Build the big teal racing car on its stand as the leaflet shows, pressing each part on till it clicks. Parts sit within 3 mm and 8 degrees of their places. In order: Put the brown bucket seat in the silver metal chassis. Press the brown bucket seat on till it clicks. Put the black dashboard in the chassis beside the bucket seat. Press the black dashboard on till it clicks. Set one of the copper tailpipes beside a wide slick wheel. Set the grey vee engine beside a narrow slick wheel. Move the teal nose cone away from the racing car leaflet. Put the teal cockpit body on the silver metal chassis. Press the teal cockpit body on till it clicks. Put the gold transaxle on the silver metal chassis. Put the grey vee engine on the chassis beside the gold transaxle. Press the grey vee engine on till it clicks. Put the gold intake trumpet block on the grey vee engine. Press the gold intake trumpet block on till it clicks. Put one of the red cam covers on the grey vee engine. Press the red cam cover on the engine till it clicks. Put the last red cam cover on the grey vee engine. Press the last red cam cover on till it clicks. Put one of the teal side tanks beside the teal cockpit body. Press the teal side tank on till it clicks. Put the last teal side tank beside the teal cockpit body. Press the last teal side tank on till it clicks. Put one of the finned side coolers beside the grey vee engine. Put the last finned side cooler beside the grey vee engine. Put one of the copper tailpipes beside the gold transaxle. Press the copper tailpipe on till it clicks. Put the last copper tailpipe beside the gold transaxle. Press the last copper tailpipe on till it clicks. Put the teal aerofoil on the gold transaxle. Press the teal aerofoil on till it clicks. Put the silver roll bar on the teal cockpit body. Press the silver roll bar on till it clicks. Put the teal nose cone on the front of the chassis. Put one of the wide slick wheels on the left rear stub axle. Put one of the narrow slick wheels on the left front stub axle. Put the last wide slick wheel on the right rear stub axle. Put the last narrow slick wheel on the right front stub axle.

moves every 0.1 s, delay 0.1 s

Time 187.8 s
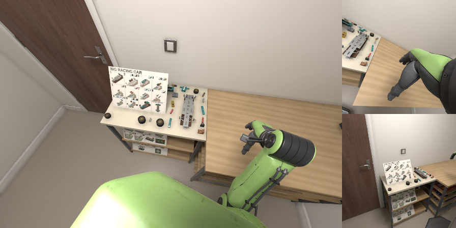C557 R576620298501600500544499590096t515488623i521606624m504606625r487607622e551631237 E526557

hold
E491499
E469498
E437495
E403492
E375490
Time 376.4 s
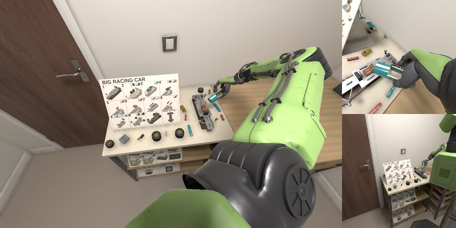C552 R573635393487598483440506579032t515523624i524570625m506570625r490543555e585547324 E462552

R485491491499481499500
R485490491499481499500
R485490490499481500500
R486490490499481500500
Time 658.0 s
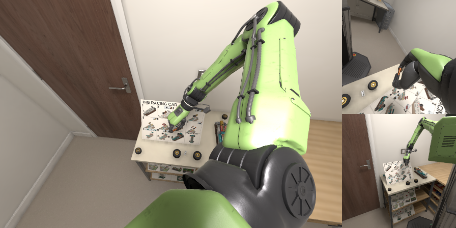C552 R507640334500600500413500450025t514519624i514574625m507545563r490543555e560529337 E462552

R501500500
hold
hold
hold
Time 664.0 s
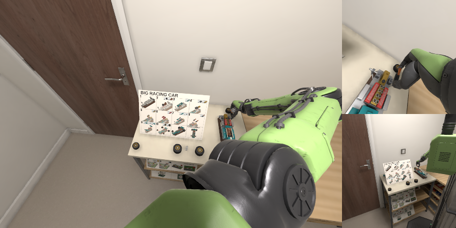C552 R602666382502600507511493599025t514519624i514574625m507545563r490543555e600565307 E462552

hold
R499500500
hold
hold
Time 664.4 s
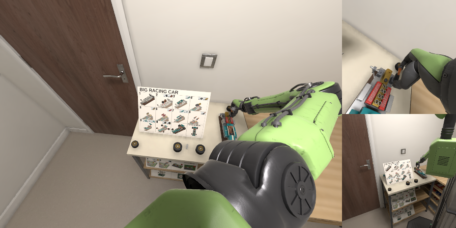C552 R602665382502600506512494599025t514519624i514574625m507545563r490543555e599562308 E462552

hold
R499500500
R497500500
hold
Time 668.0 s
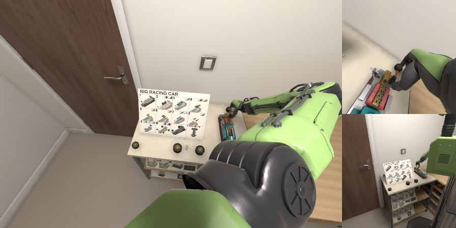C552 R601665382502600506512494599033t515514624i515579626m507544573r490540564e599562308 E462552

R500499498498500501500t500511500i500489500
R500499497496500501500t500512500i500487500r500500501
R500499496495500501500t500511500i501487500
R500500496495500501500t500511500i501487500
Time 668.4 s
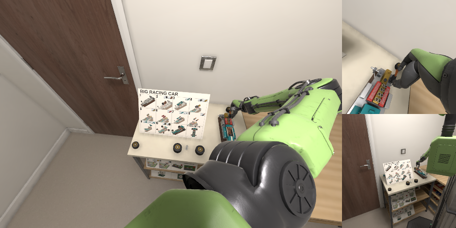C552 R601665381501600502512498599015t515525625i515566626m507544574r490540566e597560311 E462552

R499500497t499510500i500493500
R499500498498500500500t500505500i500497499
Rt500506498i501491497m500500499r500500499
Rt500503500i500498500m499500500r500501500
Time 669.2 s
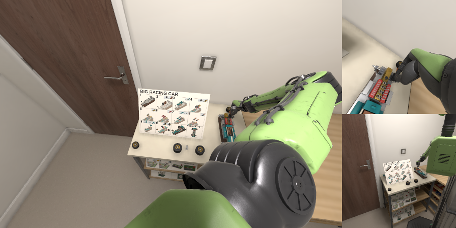C552 R601665380501600498512502599000t515539623i517553624m506544573r490540564e596558313 E462552

Rt500499501i500501501m500500498r500501499
Rt501506498i501494498r500501498
Rt499498501i499504501m500500502r500500502
hold
hold
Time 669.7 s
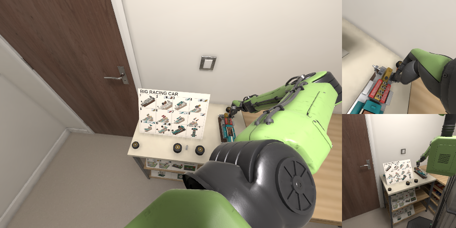C552 R601665380501600498512502599000t515539623i517554625m506544573r490540564e596558313 E462552

R500500500
hold
R500501500
R500502500
R500503500
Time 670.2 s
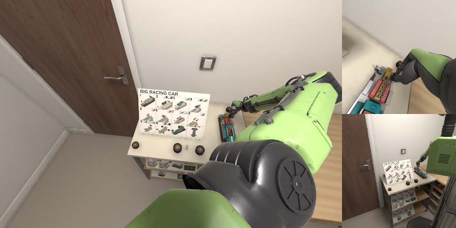C552 R601665380501600498512502599000t515537624i516557625m506544574r490540566e596558313 E462552

R500504500
R500504500
R500505499
R499507499
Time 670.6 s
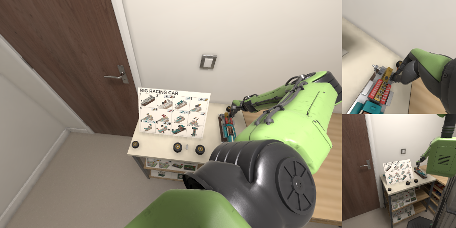C552 R602664381501600499512501599000t515537624i516555625m506544574r490540566e596558314 E462552

R499509498i499503501
R499510497
R501501502500500500500i499505502e500499499
Rt501500501i499506502
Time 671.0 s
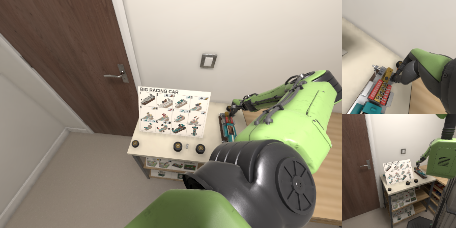C551 R602663382501600499512501599000t514537624i516554625m506544574r490540566e596558315 E462552

R501502502t501500500
Ri499507502
Ri498509503
R500502499i499508502
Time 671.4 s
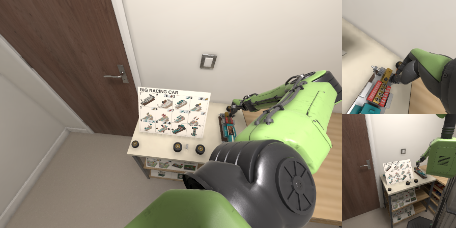C552 R602664382501600499512500599000t515537624i516555625m506544574r490540566e596558314 E462552

R500497500i499508502e500495500
R500489500i499509502e500487500
R500480499i499507501e499479501
R499472498i500498499e498475502
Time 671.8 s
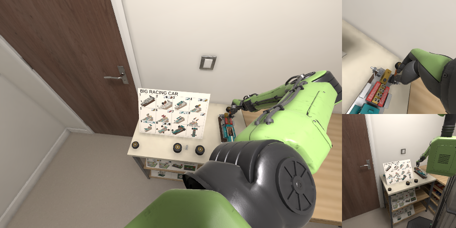C552 R602664381501600499512501599001t515537624i515563627m506544574r490540566e596558313 E462552

R499468498i501495498e498474503
R499471498e498475502
R500473498e499476501
R500473497i500499500e500477500
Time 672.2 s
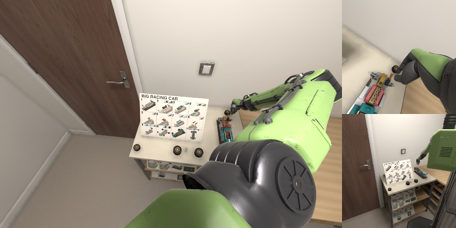C552 R602664382501600498512501599000t515537624i516558625m506544574r490540566e595558314 E462552

R500474497e500477500
R499478496e502479498
R499486497e502486498
hold
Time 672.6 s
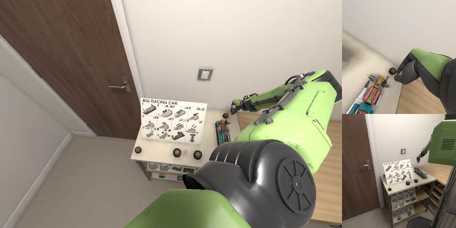C552 R602664381501600499512501599000t515537624i516557625m506544574r490540566e596558314 E462552

hold
hold
hold
R499499500500499500500
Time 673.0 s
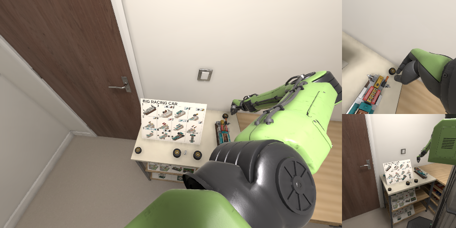C552 R602664381501600499512501599000t515537624i516557625m506544574r490540566e596558313 E462552

R495498501499496501500
R490496504499492503500
R484493507499487504500
R482491508500483505500
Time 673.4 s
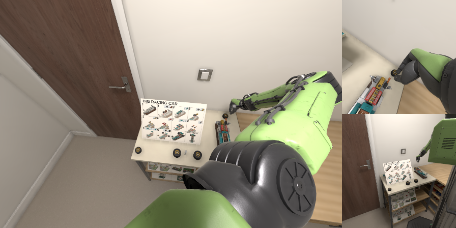C552 R598663383498600498501502600000t515537624i516557625m506544574r490540566e596558313 E462552

R480489508501482505500
R480487507501482505500
R481486506502481505500
R482485506503481505500
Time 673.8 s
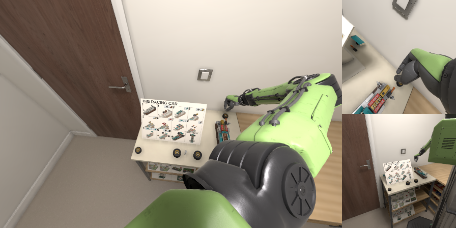C552 R589658386492600498474500597000t515537624i516557625m506544574r490540566e596559313 E462552

R483485505504482505500
R483484504505483505500
R484484503505483505500
R485483503506483505500
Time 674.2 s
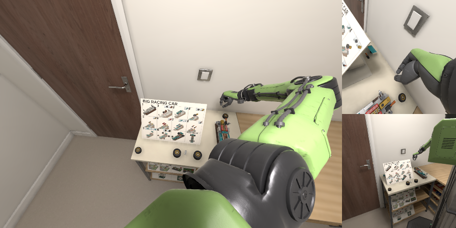C552 R582651388485599502451491587000t515537624i516557625m506544574r490540566e597560312 E462552

R485482502507483505500
R486481502508483505500
R486481501508483505500
R487481500509484505500
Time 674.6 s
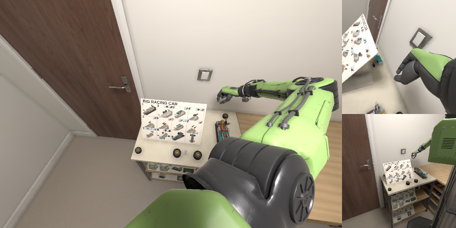C552 R576644389478597508432479570000t515537624i516557625m506544574r490540566e597562312 E462552

R488481499510484505500
R489481499510485505500
R490480498510485505500
R490480498511485505500
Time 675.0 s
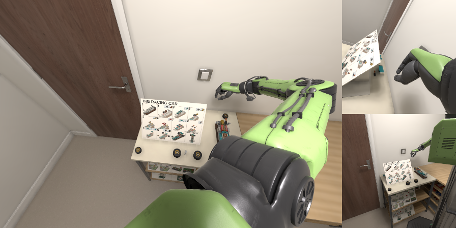C552 R571636389468594516421465550000t515537624i516557625m506544574r490540566e596563312 E462552

R491480497511486505500
R492481497511487505500
R493483496510488505500
R494486496509490504500
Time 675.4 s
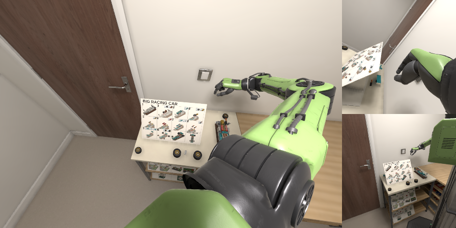C552 R567628388458588523416453527000t515537624i516557625m506544574r490540566e596564312 E462552

R496489497507493503500
R497492498505495502500
hold
R499498499
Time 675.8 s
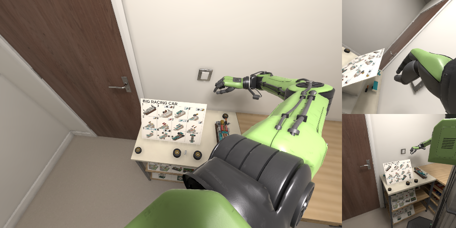C552 R566624388454585526416449517000t515537624i516557625m506544574r490540566e596565312 E462552

hold
R500499500
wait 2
B500500502
B500500508
B500500518
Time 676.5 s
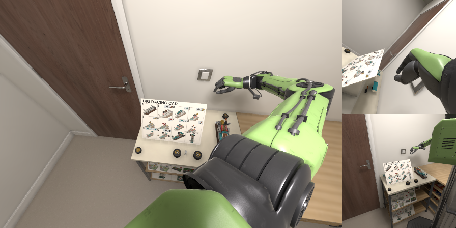C552 R566624388453585526416449517000t515537624i516557625m506544574r490540566e596565312 E462552

B500500528
R498500500 B500500537
R497500500 B500500545
B500500553
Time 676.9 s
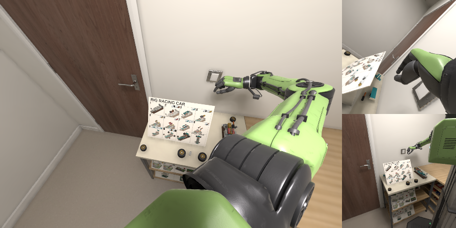C552 R566624388453585526416449517000t515537624i516557625m506544574r490540566e596565312 E462552

B500500560
R499499500 B500500567
R498499500 B500500573
B500500578
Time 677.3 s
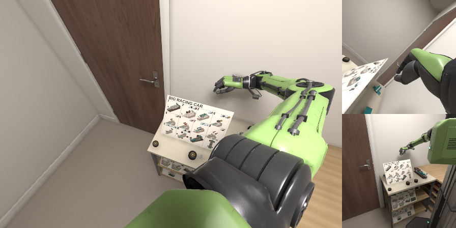C552 R565624388453585526416449517000t515537624i516557625m506544574r490540566e596564312 E462552

B500500581
B500500583
B500500585
B500500586
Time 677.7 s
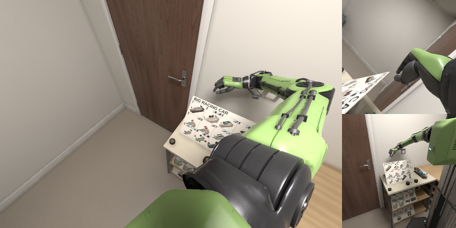C552 R565624388453585526416449517000t515537624i516557625m506544574r490540566e596564312 E462552

B500500585
B500500583
B500500581
B500500577
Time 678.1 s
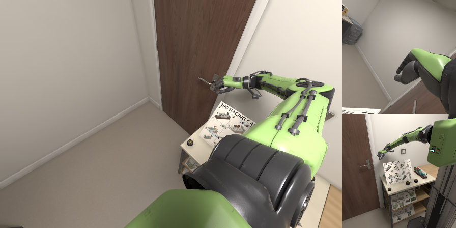C552 R565624388453585526416449517000t515537624i516557625m506544574r490540566e596564312 E462552

B500500572
B500500565
B500500558
R501500499 B500500552
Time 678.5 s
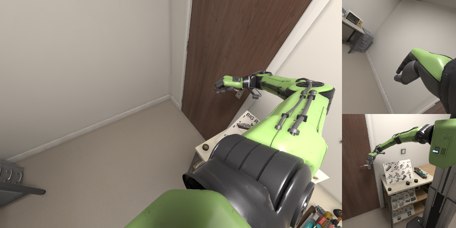C552 R565624388454585526416449517000t515537624i516557625m506544574r490540566e596564312 E462552

B500500544
B500500534
B500500525
R501499499 B500500516
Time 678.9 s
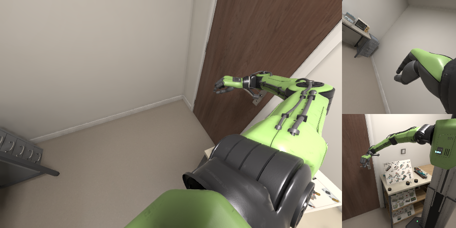C552 R566624388454585526416449517000t515537624i516557625m506544574r490540566e596564312 E462552

R502499499 B499500507
B490500501
R501500499 B475500499
B461500499
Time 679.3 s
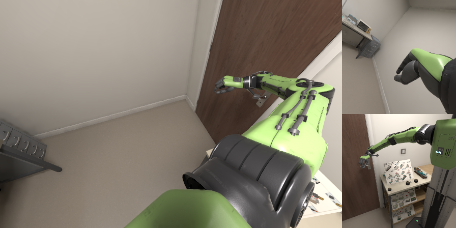C552 R567624387454585525416449517000t515537624i516557625m506544574r490540566e597564310 E462552

R504498494501500501500 B455500499
B458500499
B469500500
B486500499
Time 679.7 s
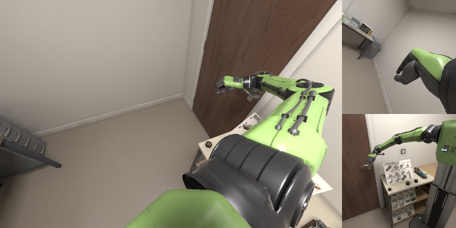C551 R565624388453584527416448516000t515537624i516557625m506544574r490540566e594565314 E462552

R495502506 B497500493
B502500482
B501500469
R504499496 B500500457
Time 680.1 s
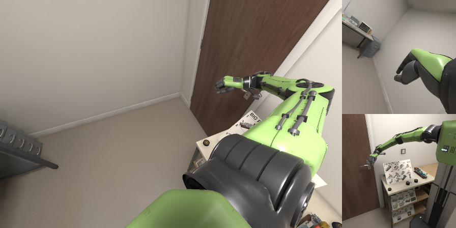C552 R566624387453585526416449517000t515537624i516557625m506544574r490540566e597565311 E462552

B499500446
R503499498 B500500437
B500500430
B500500425
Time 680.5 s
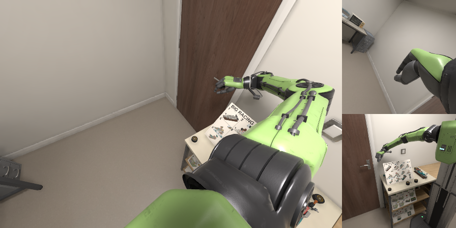C552 R567624387453584526416448517000t515537624i516557625m506544574r490540566e596565312 E462552

R500500500 B500500421
B500500418
B500500418
B500500421
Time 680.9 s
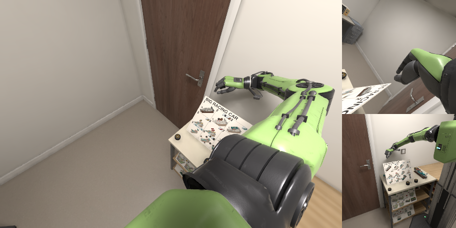C552 R567624388453584526416448517000t515537624i516557625m506544574r490540566e596565312 E462552

B500500425
B500500431
B500500440
R499500500 B500500449
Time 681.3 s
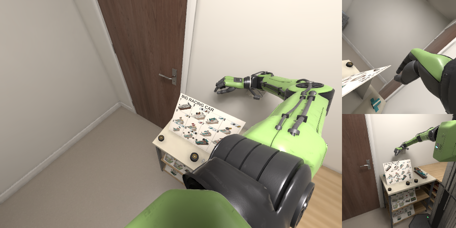C552 R567624388453584526416448517000t515537624i516557625m506544574r490540566e596565312 E462552

B500500460
R498500501 B500500471
R497499501 B500500483
R497499501
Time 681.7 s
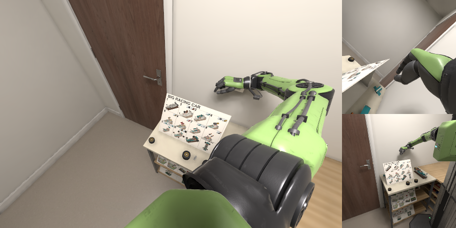C552 R566624388453584526416448517000t515537624i516557625m506544574r490540566e596565312 E462552

hold
R499500500
hold
hold
